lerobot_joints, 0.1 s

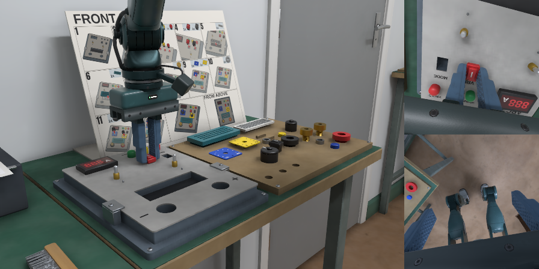R joints 113 26 -91 99 -68 95 -105, 412 -63 270, 0 0 -100, 0 -100 0, 110. L joints -2 108 -35 93 110 -54 24, 309 585 33, 0 0 -100, -55 83 0, 17. Torso joints 366. Base. Camera -338 581 269, 94 -14 -30, -15 -99 -1
{"right_j1.pos": 113.3, "right_j2.pos": 25.6, "right_j3.pos": -91.1, "right_j4.pos": 99.4, "right_j5.pos": -67.8, "right_j6.pos": 95.4, "right_j7.pos": -105.4, "right_grip.pos": 100, "left_j1.pos": -2.2, "left_j2.pos": 108.1, "left_j3.pos": -35.2, "left_j4.pos": 93.0, "left_j5.pos": 110.4, "left_j6.pos": -53.5, "left_j7.pos": 24.3, "left_grip.pos": 15, "t1.pos": 366.0, "forward.pos": 0.0, "left.pos": 0.0, "turn_left.pos": 0.0}

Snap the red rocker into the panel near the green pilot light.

{"right_j1.pos": 113.2, "right_j2.pos": 25.2, "right_j3.pos": -91.1, "right_j4.pos": 98.9, "right_j5.pos": -67.8, "right_j6.pos": 95.4, "right_j7.pos": -105.5, "right_grip.pos": 100, "left_j1.pos": -3.2, "left_j2.pos": 106.4, "left_j3.pos": -34.4, "left_j4.pos": 91.9, "left_j5.pos": 109.2, "left_j6.pos": -53.5, "left_j7.pos": 24.5, "left_grip.pos": 0, "t1.pos": 365.8, "forward.pos": -0.1, "left.pos": -0.1, "turn_left.pos": 0.0}
